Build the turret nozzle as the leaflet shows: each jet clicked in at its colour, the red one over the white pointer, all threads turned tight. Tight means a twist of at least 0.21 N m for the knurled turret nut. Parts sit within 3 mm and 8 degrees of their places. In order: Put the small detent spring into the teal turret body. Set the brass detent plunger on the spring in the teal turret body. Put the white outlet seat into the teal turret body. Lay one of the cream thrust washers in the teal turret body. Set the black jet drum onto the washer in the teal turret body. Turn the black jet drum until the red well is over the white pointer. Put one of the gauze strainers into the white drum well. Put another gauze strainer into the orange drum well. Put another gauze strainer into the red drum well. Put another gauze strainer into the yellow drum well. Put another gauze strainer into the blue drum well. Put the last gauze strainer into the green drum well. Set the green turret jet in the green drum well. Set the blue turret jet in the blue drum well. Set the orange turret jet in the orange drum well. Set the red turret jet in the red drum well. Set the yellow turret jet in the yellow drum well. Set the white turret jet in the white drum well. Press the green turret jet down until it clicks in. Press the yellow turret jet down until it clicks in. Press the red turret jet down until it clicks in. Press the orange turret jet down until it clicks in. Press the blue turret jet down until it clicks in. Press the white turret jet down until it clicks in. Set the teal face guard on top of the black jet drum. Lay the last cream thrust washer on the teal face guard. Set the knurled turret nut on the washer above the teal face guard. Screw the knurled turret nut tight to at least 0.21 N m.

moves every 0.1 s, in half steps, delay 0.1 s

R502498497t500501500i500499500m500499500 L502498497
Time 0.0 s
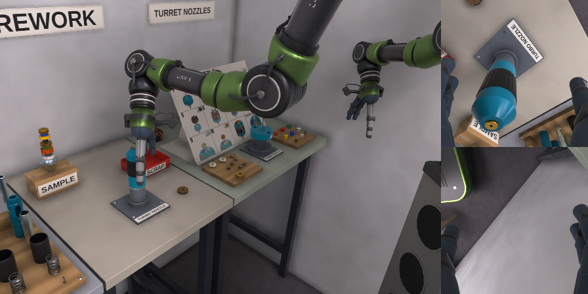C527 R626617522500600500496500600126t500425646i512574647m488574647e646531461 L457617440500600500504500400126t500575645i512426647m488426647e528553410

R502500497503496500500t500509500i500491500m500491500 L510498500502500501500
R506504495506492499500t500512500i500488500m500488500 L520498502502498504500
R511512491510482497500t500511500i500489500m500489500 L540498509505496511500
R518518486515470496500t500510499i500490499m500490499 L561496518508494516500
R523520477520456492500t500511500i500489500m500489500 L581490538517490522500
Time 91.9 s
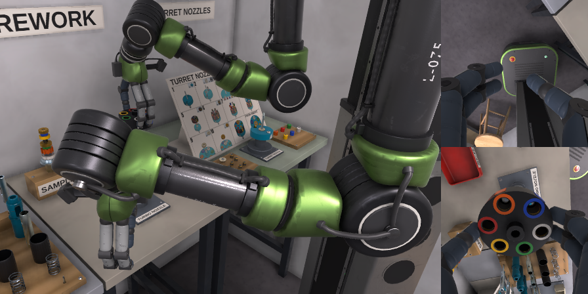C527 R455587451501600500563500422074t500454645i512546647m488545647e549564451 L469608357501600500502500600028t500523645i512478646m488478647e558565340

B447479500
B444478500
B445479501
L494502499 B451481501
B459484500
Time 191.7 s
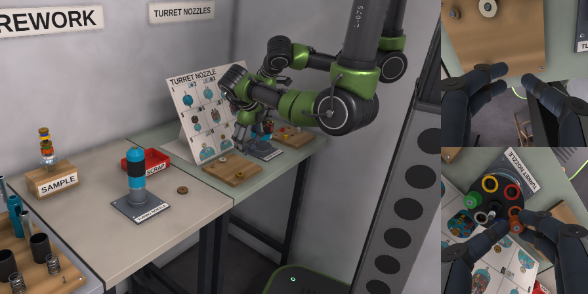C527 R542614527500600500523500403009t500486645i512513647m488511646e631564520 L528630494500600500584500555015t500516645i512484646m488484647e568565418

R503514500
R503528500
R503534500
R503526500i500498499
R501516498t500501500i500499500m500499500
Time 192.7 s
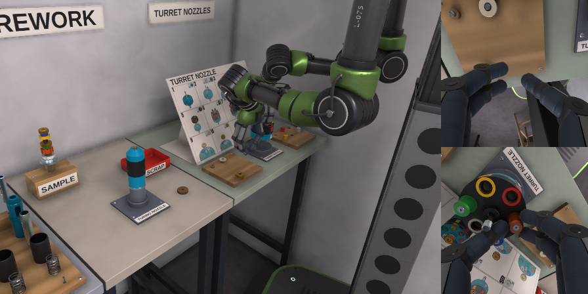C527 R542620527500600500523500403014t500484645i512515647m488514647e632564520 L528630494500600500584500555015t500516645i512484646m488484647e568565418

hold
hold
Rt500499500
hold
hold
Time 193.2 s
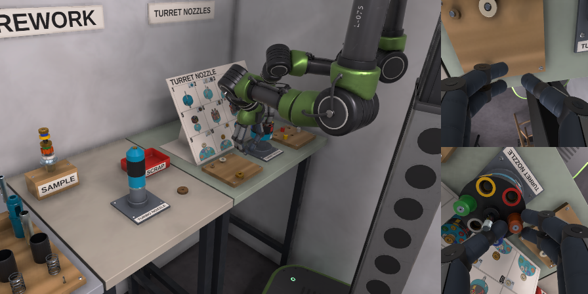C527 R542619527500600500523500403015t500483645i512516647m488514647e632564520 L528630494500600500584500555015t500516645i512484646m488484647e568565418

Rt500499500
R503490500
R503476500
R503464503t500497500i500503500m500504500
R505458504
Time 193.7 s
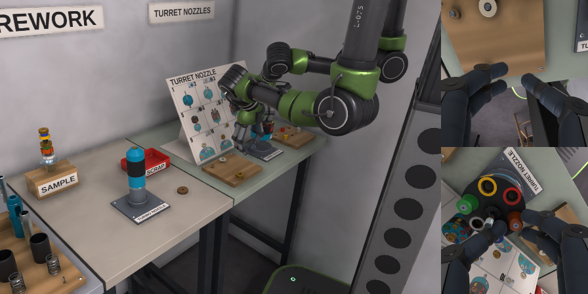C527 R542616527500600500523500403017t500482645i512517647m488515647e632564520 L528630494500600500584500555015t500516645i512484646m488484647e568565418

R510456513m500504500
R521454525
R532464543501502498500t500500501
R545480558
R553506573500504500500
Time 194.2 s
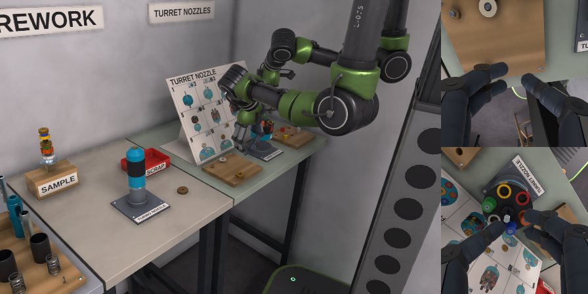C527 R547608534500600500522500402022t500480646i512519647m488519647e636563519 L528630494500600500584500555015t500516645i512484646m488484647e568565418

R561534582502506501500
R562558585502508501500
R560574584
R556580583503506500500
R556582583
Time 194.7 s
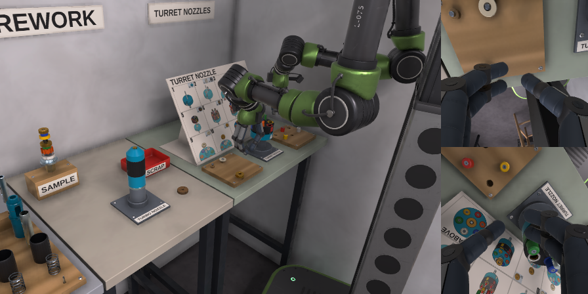C527 R559620553500600499518499402022t500480646i512519647m488519647e644561510 L528630494500600500584500555015t500516645i512484646m488484647e568565418

R554580582503504500500
R556576580502504501500
R550564571502504501500
R539550556
R526532537
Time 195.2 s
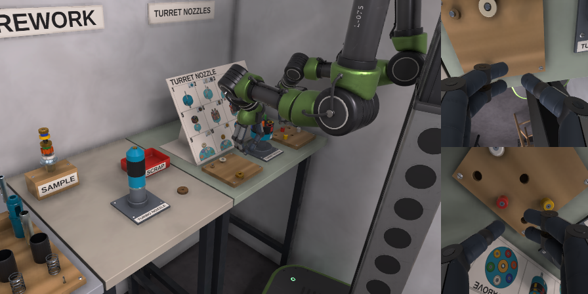C527 R570635570500600499515499401022t500480646i512519647m488519647e639561502 L528630494500600500584500555015t500516645i512484646m488484647e568565418

hold
hold
hold
hold
R501510498
R501522498
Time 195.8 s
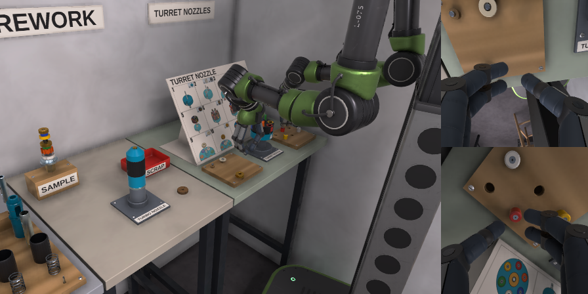C527 R571638572500600500515500401022t500480646i512519647m488519647e638561501 L528630494500600500584500555015t500516645i512484646m488484647e568565418

R500530500
R501532498
R501528498
R501520498
R501510498
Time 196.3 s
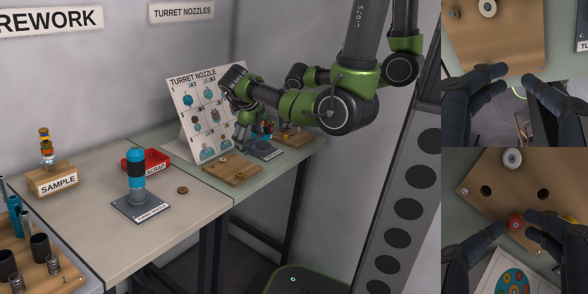C527 R571644572500600500515500401022t500480646i512519647m488519647e637561502 L528630494500600500584500555015t500516645i512484646m488484647e568565418

hold
hold
Rt500505500i500495500m500496500
R501500498t500506500i500494500m500495500
Rt500506500i500494500m500495500
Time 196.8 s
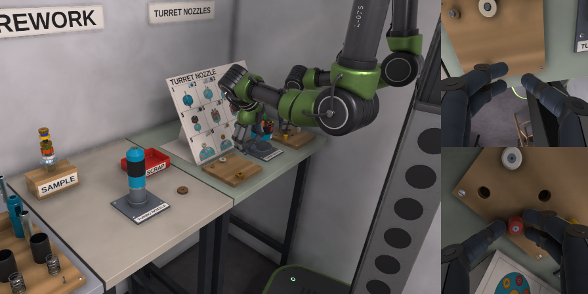C527 R571645572500600500515500401015t500484646i512516647m488516647e637561502 L528630494500600500584500555015t500516645i512484646m488484647e568565418

Rt500504500i500495500m500495500
Rt500504499i500497499m500497499
Rt500505498i500497498m500497499
Rt500504498m500499499
Rt500505498i500496499m500497499
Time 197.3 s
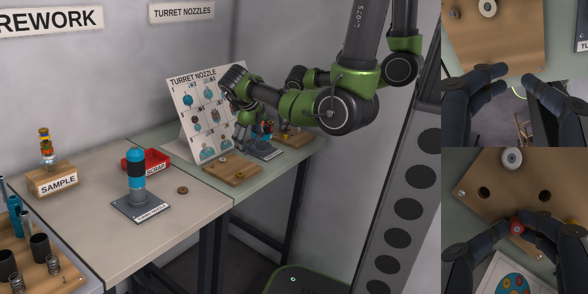C527 R571645572500600500515500401008t500487645i512513646m488513646e637561502 L528630494500600500584500555015t500516645i512484646m488484647e568565418

Rt500504499
hold
hold
hold
R501482498
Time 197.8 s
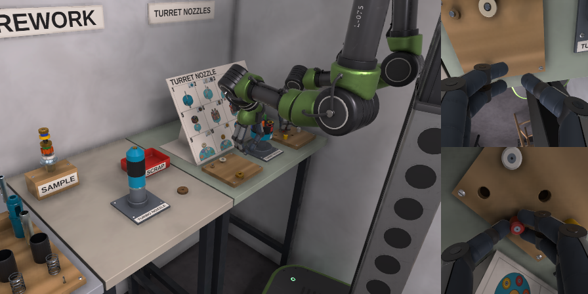C527 R571645572500600500515500401008t500487646i512512647m488513646e637561502 L528630494500600500584500555015t500516645i512484646m488484647e568565418

R500462497t500505498
R496444492500502500500
R491434482
R477426462498506499500i500496498m500496499
R462420442500508500500
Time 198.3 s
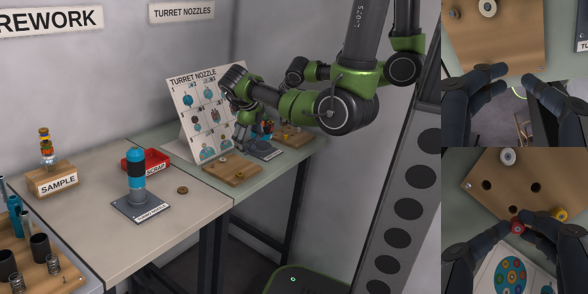C527 R569634569500600500513500401008t500488645i512512647m488513646e640561502 L528630494500600500584500555015t500516645i512484646m488484647e568565418

R452418426500510500500
R449420418500510500500
R448422412498510499500i500495499
R448426407498508499500
R451434402
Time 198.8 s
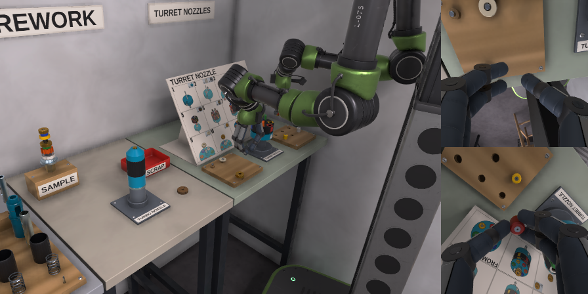C527 R558616552500600501506501400007t500488645i512512647m488513647e643561512 L528630494500600500584500555015t500516645i512484646m488484647e568565418

R457448399
R464470405497496500500
R471494416497490500500
R477516434497486500500
R482526453499486502500
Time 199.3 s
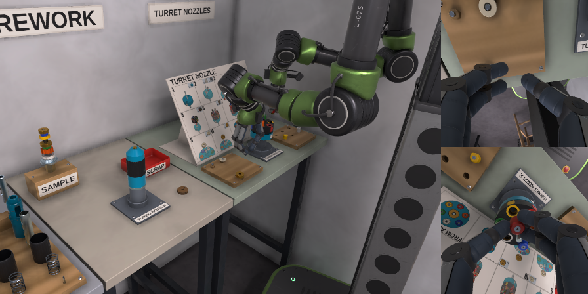C527 R551611533500600500510500401007t500488645i512512647m488513647e638562519 L528630494500600500584500555015t500516645i512484646m488484647e568565418

R489520473
hold
R501502496500498500500
hold
hold
R502514501
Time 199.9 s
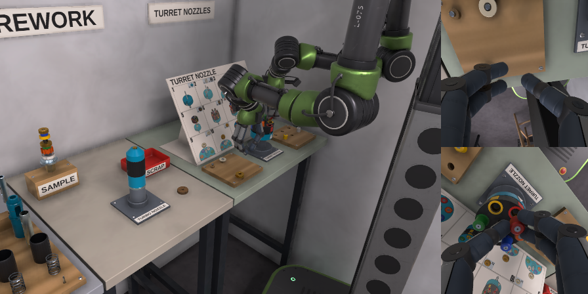C527 R549614529500600500514500401007t500488645i512512647m488513647e637563520 L528630494500600500584500555015t500516645i512484646m488484647e568565418

R502528501
R502532501
R503526500t500504499i500496499m500497499
R501516498t500501500i500499500m500499500
Rt500499500i500501500m500501500
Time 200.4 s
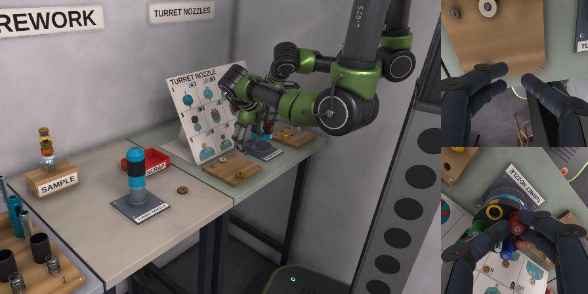C527 R549618530500600500514500401007t500488645i512512647m488513647e638563520 L528630494500600500584500555015t500516645i512484646m488484647e568565418

Rt500498500i500502500m500502500
Rt500497500i500503500m500504500
Rt500496500i500504500m500505500
Ri500504500m500503500
Rm500501500
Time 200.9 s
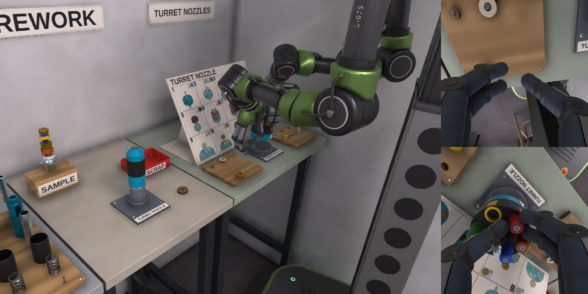C527 R549620529500600500514500401016t500483646i512516647m488517647e638563520 L528630494500600500584500555015t500516645i512484646m488484647e568565418

hold
hold
Ri500500499
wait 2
R503482500
R504466501t500498500i500502500m500501500
R508456509500506500500
R512460520500512500500i500501500
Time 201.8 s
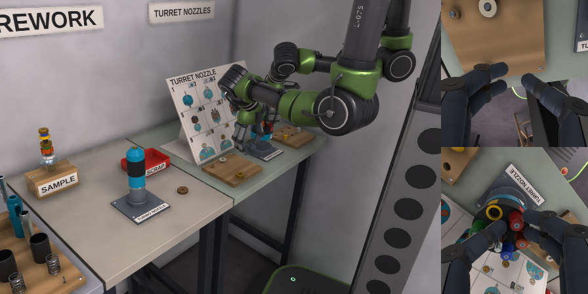C527 R550616530500600500514500401020t500481646i512518646m488518647e638563520 L528630494500600500584500555015t500516645i512484646m488484647e568565418

R522474539500522500500m500501500
R532492558500528500500
R545518568500530500500
R552542572500530500500
R561568567500526500500
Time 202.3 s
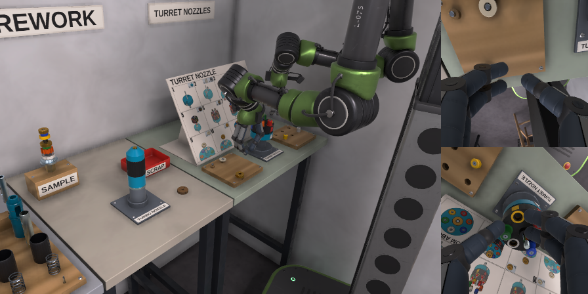C527 R555614541500600500497500400022t500480646i512519647m488519647e641562516 L528630494500600500584500555015t500516645i512484646m488484647e568565418

R563584558501522498500
R563590550501516498500
R559588542503514500500
R547572531502510501500
R535554521
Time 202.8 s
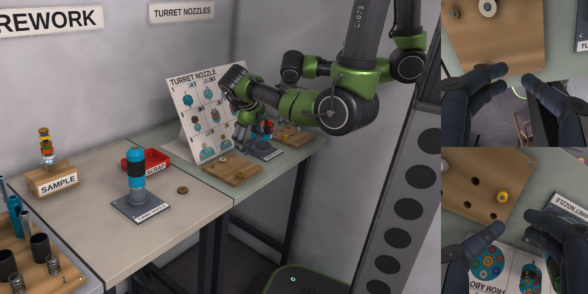C527 R568632553501600499482500402022t500480646i512519647m488519647e645560509 L528630494500600500584500555015t500516645i512484646m488484647e568565418

R519530511502504501500
hold
hold
hold
R500510500
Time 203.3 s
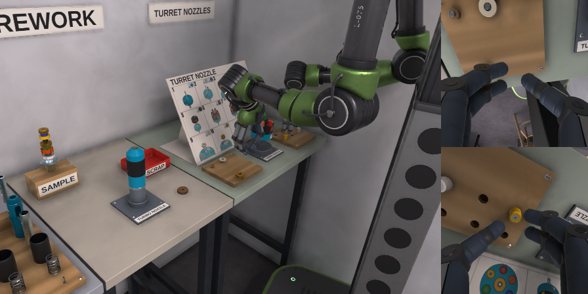C527 R571638555500600500479500402022t500480646i512519647m488519647e645560507 L528630494500600500584500555015t500516645i512484646m488484647e568565418

R500522500
R500532500
R501532498
R501528498
R501520498
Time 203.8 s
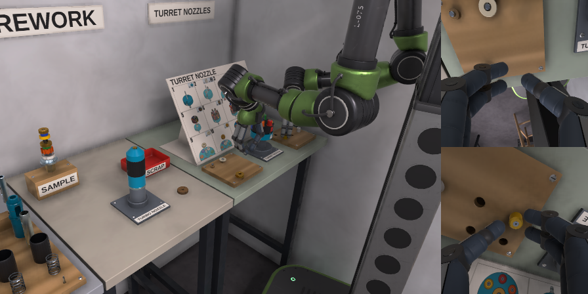C527 R571643555500600500479500402022t500480646i512519647m488519647e644560508 L528630494500600500584500555015t500516645i512484646m488484647e568565418

hold
R501504498
hold
Rt500505500i500496500m500495500
Rt500506500i500495500m500494500
Rt500506500i500495500m500494500
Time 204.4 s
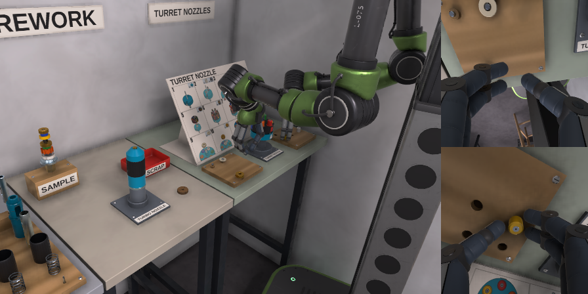C527 R571645555500600500479500402017t500483646i512517647m488517647e643561508 L528630494500600500584500555015t500516645i512484646m488484647e568565418

Rt500504500i500495500m500495500
Rt500503499i500498500m500498499
Rt500505497i500497498m500496498
Rm500497498
Rt500506498i500496499m500495499
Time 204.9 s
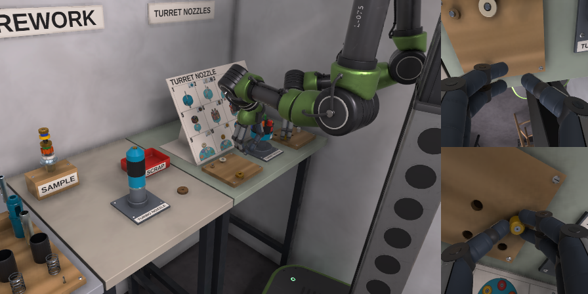C527 R571645555500600500479500402008t500487645i512513646m488512646e643561508 L528630494500600500584500555015t500516645i512484646m488484647e568565418

Rt500505499
hold
hold
hold
R501482498
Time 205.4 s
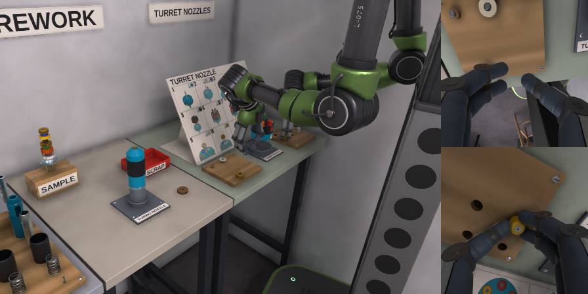C527 R571645555500600500479500402008t500488645i512513647m488512647e643561508 L528630494500600500584500555015t500516645i512484646m488484647e568565418

R501464498
R497442495
R491426489
R475414474
R460408461
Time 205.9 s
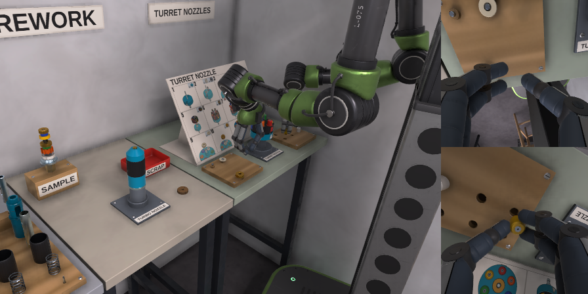C527 R570635554500600500479500402008t500488645i512513647m488512647e646560508 L528630494500600500584500555015t500516645i512484646m488484647e568565418

R449408449
R441412443
R438428440
R438446443
R447470451498500499500
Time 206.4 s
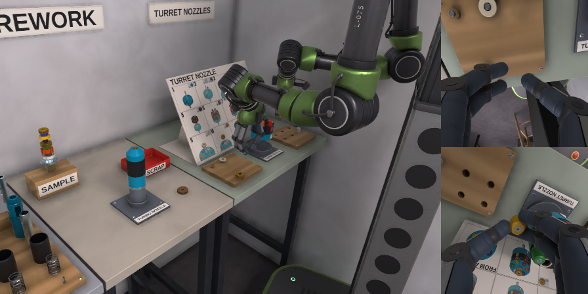C527 R558616543500600501479501402008t500488645i512513647m488512647e639562516 L528630494500600500584500555015t500516645i512484646m488484647e568565418

R460486461
R476496475
hold
hold
hold
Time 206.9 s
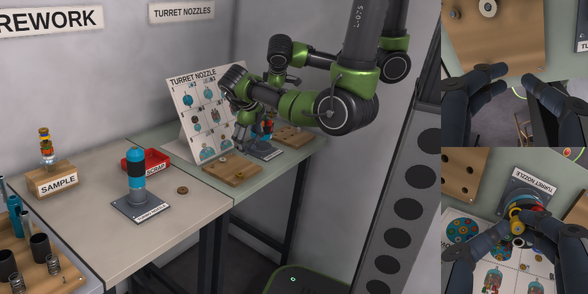C527 R551614537500600500479500402008t500488645i512513647m488512647e634563518 L528630494500600500584500555015t500516645i512484646m488484647e568565418

R500514500
R499526502
R499530502
R502526501t500503499i500497499m500497499
Rt500501500i500499500m500499500
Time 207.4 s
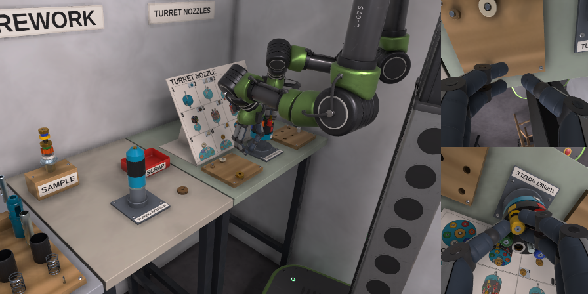C527 R551618537500600500479500402008t500488645i512513647m488512647e633563518 L528630494500600500584500555015t500516645i512484646m488484647e568565418

Rt500499500i500501500m500501500
Rt500498500i500502500m500502500
Rt500497500i500504500m500504500
Rt500497500m500504500
R501500498i500502500
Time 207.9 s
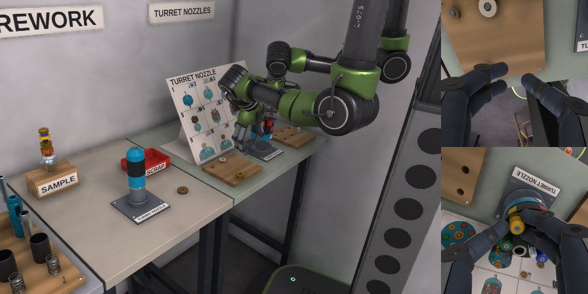C527 R551619537500600500479500402014t500484646i512516647m488514647e634563518 L528630494500600500584500555015t500516645i512484646m488484647e568565418

Rm500504501
Ri500499500m500504501
hold
Rm500504501
hold
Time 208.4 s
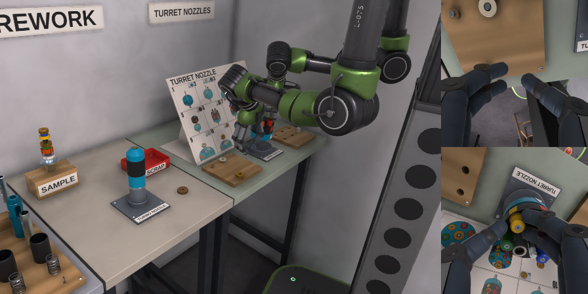C527 R551619537500600500479500402016t500483646i512516647m488516647e634563518 L528630494500600500584500555015t500516645i512484646m488484647e568565418

Rm500503501
hold
R501498498
R501484498
R503468500t500497500i500503500m500506501
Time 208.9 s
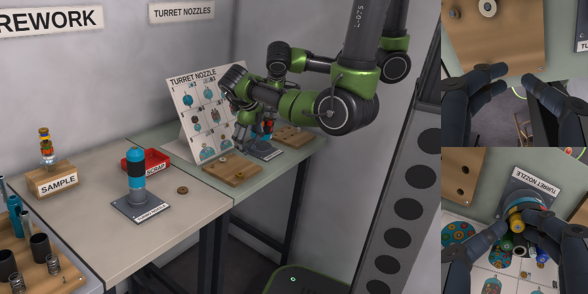C527 R551619537500600500479500402017t500483646i512516647m488518647e634563518 L528630494500600500584500555015t500516645i512484646m488484647e568565418

R509462508500502500500m500503500
R520468517500508500500m500500499
R539484535500516500500
R554502550500524500500
R570524566500532500500
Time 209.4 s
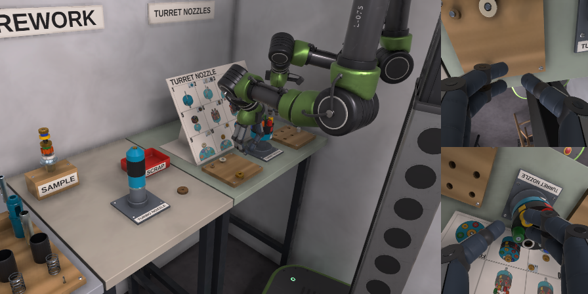C527 R556614542500600499472500404022t500480646i512519647m488520647e637563516 L528630494500600500584500555015t500516645i512484646m488484647e568565418

R578538573502536501500
R582552576503538500500
R582558574501538498500
R582562574501538498500
R580564572501536498500
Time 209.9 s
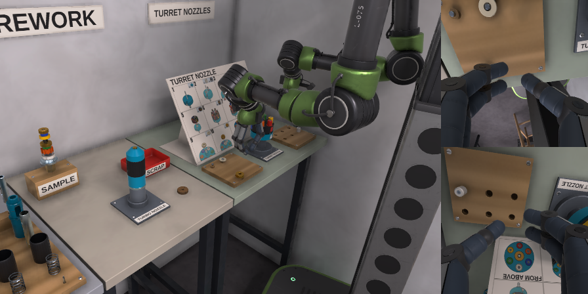C527 R571623558500600499449499414022t500480646i512519647m488519647e641561509 L528630494500600500584500555015t500516645i512484646m488484647e568565418

R577564570503534500500
R571560565503532500500
R559548552503526500500
R543534539500520500500
R525520521
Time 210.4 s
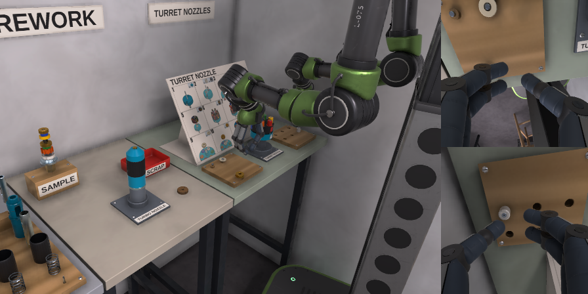C527 R587636572500600499429499430022t500480646i512519647m488519647e635562501 L528630494500600500584500555015t500516645i512484646m488484647e568565418

R511508509
R504502501503502500500
hold
hold
hold
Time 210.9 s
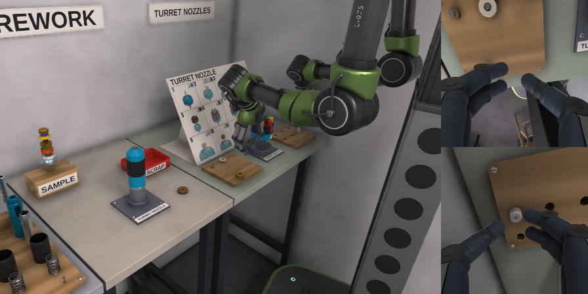C527 R588637574500600500427500432022t500480646i512519647m488519647e634562501 L528630494500600500584500555015t500516645i512484646m488484647e568565418

R501510498
R501522498
R500532500
R500532500
R501528498
R501520498
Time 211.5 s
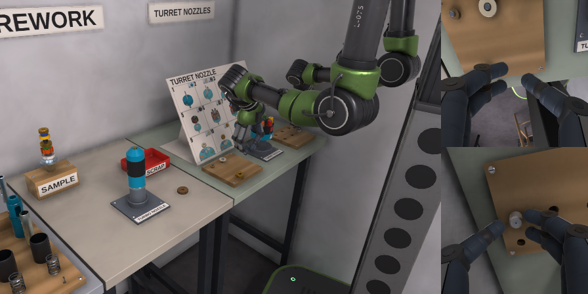C527 R588643574500600500427500432022t500480646i512519647m488519647e633562502 L528630494500600500584500555015t500516645i512484646m488484647e568565418

hold
R501504498
hold
Rt500505500i500495500m500496500
Rt500506500m500495500
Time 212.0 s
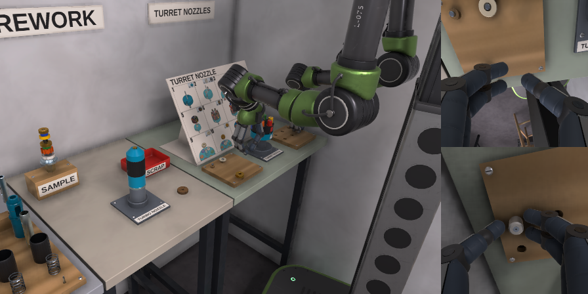C527 R588645574500600500427500432020t500481646i512518647m488519647e633562503 L528630494500600500584500555015t500516645i512484646m488484647e568565418

Rt500506500i500494500m500495500
Rt500504500i500495500m500495500
Rt500503499i500498499m500498499
Rt500506497i500496498m500497498
Rt500505498i500497499m500498499
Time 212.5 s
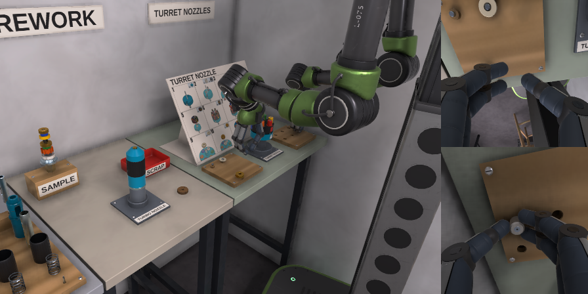C527 R588645574500600500427500432009t500487645i512513646m488514646e633562503 L528630494500600500584500555015t500516645i512484646m488484647e568565418

Rm500497499
Ri500496499m500496499
hold
hold
R501480498
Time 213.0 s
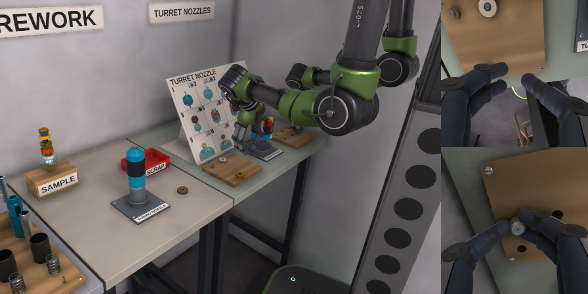C527 R588645574500600500427500432008t500488645i512512647m488513646e633562503 L528630494500600500584500555015t500516645i512484646m488484647e568565418

R500462497
R492446494500498500500
R482438487498494499500
R456434474498488499500
R433430462500482500500
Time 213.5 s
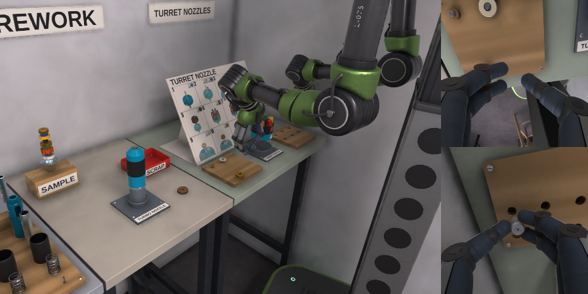C527 R585634572500600500429500429008t500488645i512512647m488513646e635562502 L528630494500600500584500555015t500516645i512484646m488484647e568565418

R412430453500478500500
R403432448500476500500
R398434444499474502500
R395436441499474502500
R395440438499472502500
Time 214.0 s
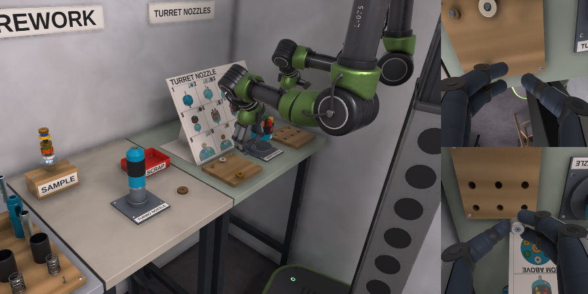C527 R564619561500600501443501418008t500488645i512512647m488513646e633563511 L528630494500600500584500555015t500516645i512484646m488484647e568565418

R395442438499470502500
R399450437497468500500
R408462436497468500500
R425484437498466499500
R445504441499466502500
